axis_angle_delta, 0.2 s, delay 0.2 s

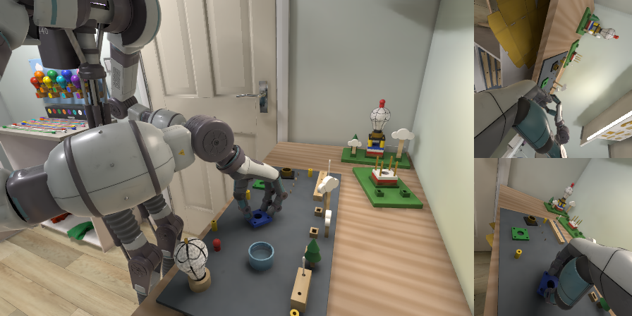R 527 -180 45, -1 0 -100, 78 63 0, 31, tips 21 30 153, 30 79 154, 6 84 154. L 319 127 146, 30 -72 62, -69 29 66, 119, tips 21 14 152, 30 -130 154, 6 -130 154. Base. Camera 632 -689 415, -26 88 -40, 96 25 -7

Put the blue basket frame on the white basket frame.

right position: 0.3 0.3 2.0; rotation: -0.41 -0.16 -0.90 1.1; gripper: 1.6; thumb: 0.1 1.1 -0.2; index: 0.0 -0.7 -0.2; middle: 0.0 -0.3 -0.1
left position: 0.0 0.0 0.0; thumb: 0.0 0.0 0.0
base: 0.0 0.0 0.0
